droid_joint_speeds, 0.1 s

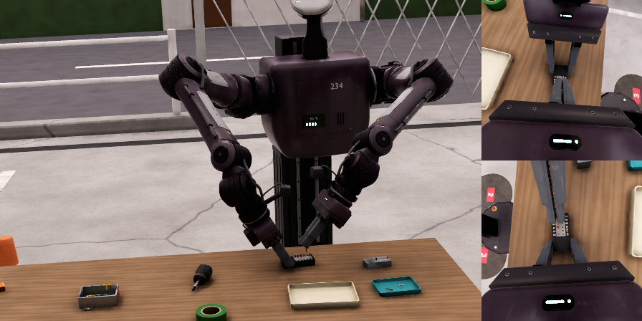R joints -60 139 28 84 -22 46 59, 564 -236 17, 1 51 -86, 100 -2 0, 34. L joints 104 -1 -124 67 -18 32 91, 561 -187 54, -1 -64 -77, -100 2 -1, 2. Torso joints 629. Camera 2233 -666 730, -95 19 -26, 21 98 -4

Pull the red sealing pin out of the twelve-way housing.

[0.00, 0.00, 0.00, 0.00, 0.00, 0.00, 0.00, 1.00, -0.04, -0.12, 0.01, -0.20, -0.02, 0.07, 0.00, 0.97, 0.000]
